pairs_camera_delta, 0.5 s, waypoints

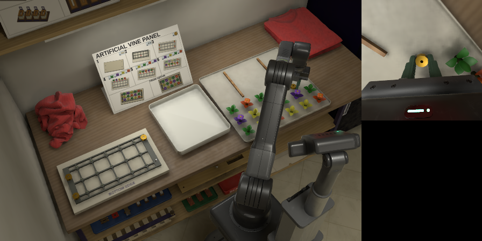R 541 -167 1995, 5 61 79, 95 21 -22, 25. Base. Camera 1520, -5 -61 -79

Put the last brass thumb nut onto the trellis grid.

position x=-13 y=-20 z=-37 rotation rx=-0.2 ry=-2.0 rz=-2.6 grip=-6 | base forward=+0 left=+0 turn_left=+0.0
